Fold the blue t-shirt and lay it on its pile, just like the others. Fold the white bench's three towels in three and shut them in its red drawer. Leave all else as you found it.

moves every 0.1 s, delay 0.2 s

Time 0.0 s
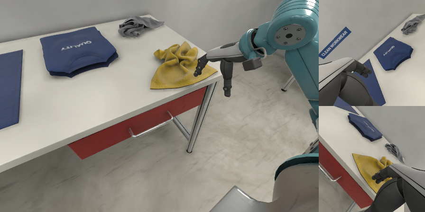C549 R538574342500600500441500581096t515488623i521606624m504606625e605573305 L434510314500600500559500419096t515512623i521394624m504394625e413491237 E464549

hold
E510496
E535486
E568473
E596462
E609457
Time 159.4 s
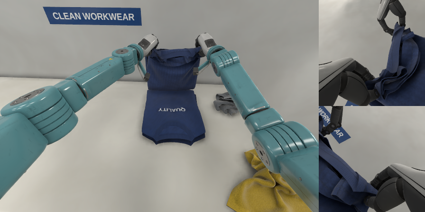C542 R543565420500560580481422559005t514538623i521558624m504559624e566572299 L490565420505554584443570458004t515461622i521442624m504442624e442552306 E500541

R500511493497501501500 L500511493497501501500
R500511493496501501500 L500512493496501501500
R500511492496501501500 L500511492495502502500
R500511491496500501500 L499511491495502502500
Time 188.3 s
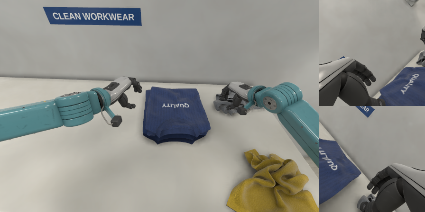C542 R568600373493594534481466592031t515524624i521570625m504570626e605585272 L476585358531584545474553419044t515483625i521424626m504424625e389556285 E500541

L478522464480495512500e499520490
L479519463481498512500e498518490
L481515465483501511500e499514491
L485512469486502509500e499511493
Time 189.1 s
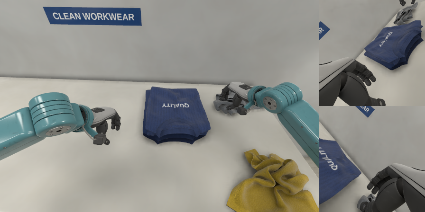C542 R568600373493594534481466592031t515524624i521570625m504570626e605585272 L459599330502600502474503404044t515483625i521424626m504424625e387571277 E500541

hold
hold
hold
B499499500
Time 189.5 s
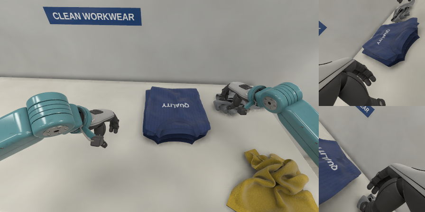C542 R568600373494594534481466592031t515524624i521570625m504570626e605585272 L459599329500600500473500404044t515483625i521424626m504424625e387572277 E500541

B497493499
B494483498
L502499499 B490472497
B487462496
B484455495
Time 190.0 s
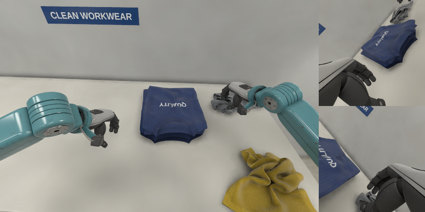C542 R568600373494594534481466592031t515524624i521570625m504570626e604585272 L459600329500600500473500404044t515483625i521424626m504424625e386572277 E500541

B481449494
B479443494
B478440493
B477438493
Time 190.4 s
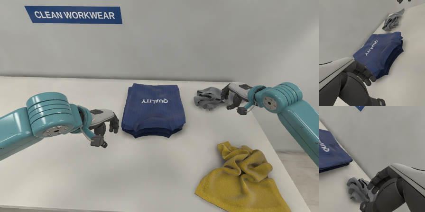C542 R568600373494594534481466592031t515524624i521570625m504570626e602585273 L459599329500600500473500404044t515483625i521424626m504424625e384572277 E500541

B477438493
B478439493
B479443493
B481448494
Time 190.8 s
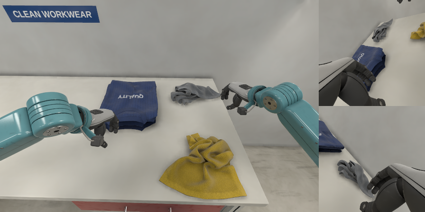C542 R568600373493594534481466592031t515524624i521570625m504570626e602585273 L459599329500600500473500404044t515483625i521424626m504424625e384572278 E500541

B483454495
B486462496
B490470497
B493480498
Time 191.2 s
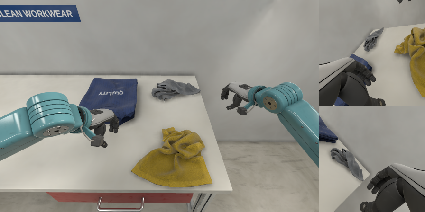C542 R568600373493594534481466592031t515524624i521570625m504570626e605585272 L458599329500600501473500404044t515483625i521424626m504424625e387572277 E500541

B496490499
hold
hold
hold
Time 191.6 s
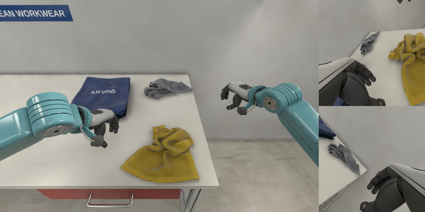C542 R568600373493594534481466592031t515524624i521570625m504570626e605585272 L459599329500600501473501404044t515483625i521424626m504424625e387572277 E500541

L501500500
hold
hold
hold
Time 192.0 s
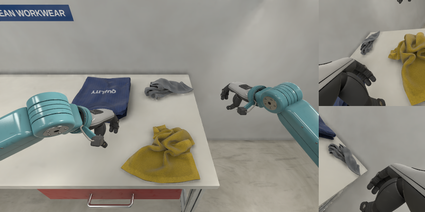C542 R568600373494594534481466592031t515524624i521570625m504570626e605585272 L459599329500600500473500404044t515483625i521424626m504424625e387572277 E500541

E500507
E500520
E500531
E500529
hold
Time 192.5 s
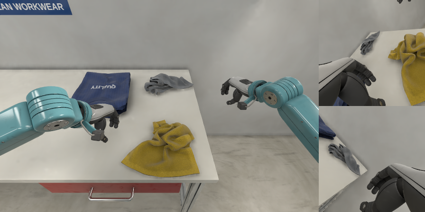C544 R568599373494594534481466592031t515524624i521570625m504570626e605584272 L459599329500600500473500404044t515483625i521424626m504424625e387571277 E500544

hold
hold
hold
hold
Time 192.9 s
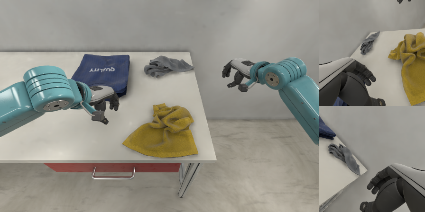C549 R568597374494594534481466592031t515524624i521570625m504570626e605583273 L459597330500600500473500404044t515483625i521424626m504424625e387570278 E500549

hold
R497500496500499500500 L501500499500501500500
R494500491499498500500 L503500499500503500500
R492500488499498499500 L503500498500504500500
R492500488499497499500 L503500499500504500500
R491501487499497499500 L504501499500504500500
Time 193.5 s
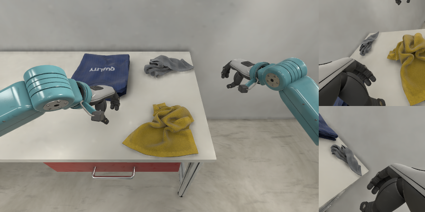C549 R566597372493594533480466592031t515524624i521570625m504570626e606583272 L460597330500600500470500405044t515483625i521424626m504424625e387570278 E500549

R490501486498497499500 L505501498500504500500t500499500
R488501484498496499500 L505502497500505500500
R487501482498496500500 L505502497500506500500i500501500
R486502480498496499500 L505503498500507500500m500501500
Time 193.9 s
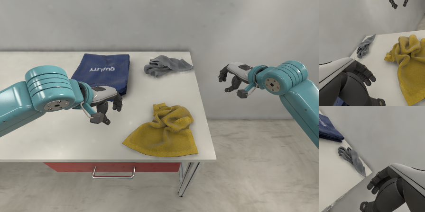C549 R562598365493595531474469591031t515524624i521570625m504570626e607584270 L462598329500600501464501407043t515482625i521424626m504424625e388570278 E500549

R486502479498495499500m500501500 L506503498500507500500t500499500m500499500
R484502478497494499500 L507504497500508500500m500501500
R483503476497494499500 L508505496500509500500i500501500m500499500
R482504475497493498500 L508506497500510500500m500502500
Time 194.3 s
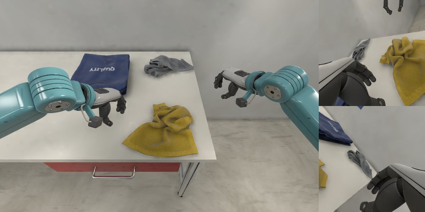C549 R556598357493596528468471590031t515524624i521570625m504570626e609584267 L464599328500600501455500411042t515482625i521425626m504424625e388570278 E500549

R481505474497492498500 L507507497500510500500t500499500
R481507474496492499500 L507508497500511500500t500496499i500503499m500501500
R481508474496492499500t500499500i500501500 L507510496500512500500t500499500i500501500m500501500
R482508475496492498500 L507511497500512500500m500501500
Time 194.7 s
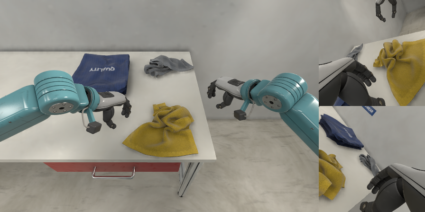C549 R548600346492597523458476588031t515524624i521570625m504570626e610585265 L467601327500600500443500418040t515481625i521426626m504425625e388571278 E500549

R482509475496491498500 L507512497500512500500t499500500m500502500
R482510477496491498500 L507513497500512500500t500496499i500503499m500501500
R484511478496491498500 L506514497499512500500t500499500i500501500m500501500
R485512480496491498500 L505514498500513500500
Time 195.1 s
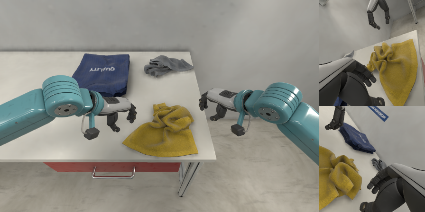C549 R540605334493598516446483582032t515523624i521571625m504570626e609586263 L470607325500600500427500431037t515479624i521428625m504427625e388572277 E500549

R486513482496492498500 L504514498500513499500t500501500m500501500
R487513484497492498500 L503515498500512499500t500497500i500502500
R489513486497492498500 L503515499500511500500t500499500i500501500m500501500
R491513488496492499500 L503514499500511500500t500497500i500503500
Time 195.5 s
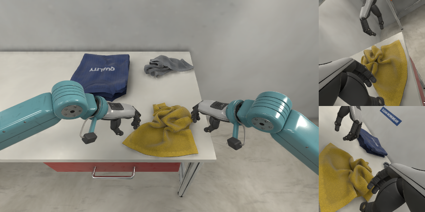C549 R534610326494599510436489576032t515523624i521571625m504570626e608588263 L472613324500600500416500446035t515478624i521428626m504428625e389574277 E500549

R492513490496492499500 L501514500500511500500t500501500i500501500m500499500
R493512492497494499500 L500513500500509500500i500499500m500501500
R494512493498495498500 L500512500500508500500t500501500i500499500
R495513495498496498500 L501512499500506500500
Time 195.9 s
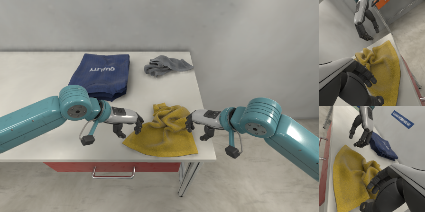C549 R531615321495600505428493569032t515523624i521571625m504570626e608588263 L473618324500600500409500458033t515477624i521430626m504428625e390575277 E500549

R496515496 L501513499500504500500
R497516496499499499500 L500513500
R497516497499499499500 L500511500500502500500
R498515498499499499500 L499511500
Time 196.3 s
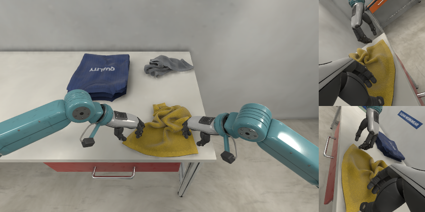C549 R529622319498600502425497566032t515523624i521571625m504570626e606590262 L473624324500600500406500466033t515477624i521429626m504429625e391577277 E500549

R498514498499499499500 L499510500500502500500
R499513498 L500509500
R499512499499499499500 L501508500500501500500
R499511499 L500508500500501500500
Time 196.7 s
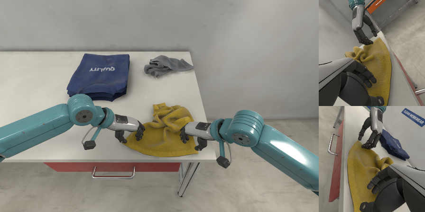C549 R528628318499600501424499565032t515523624i521571625m504570626e605592261 L473629324500600500405500468033t515477624i521429626m504429625e392578276 E500549

R499509500 L500507500500501500500
L500504500
R500503499m500501500
hold
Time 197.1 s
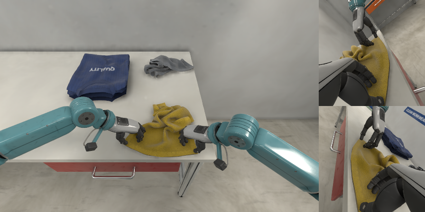C549 R528631318500600500423499564032t515523624i521570625m504570625e604593261 L473631324500600500405500469033t515477624i521429625m504429625e392579276 E500549

Lm500499501
R500502500 Lt500498500i500501500m500501501
Rt501505500i500498500m500499500 Lt500497500i500503500
Rt501509498i500495499m500497499 Lt500493499i500505499m500502499
Rt501511498i500493499m500496499 Lt501489498i500508498m500503499
Rt501509498 Lm500503499
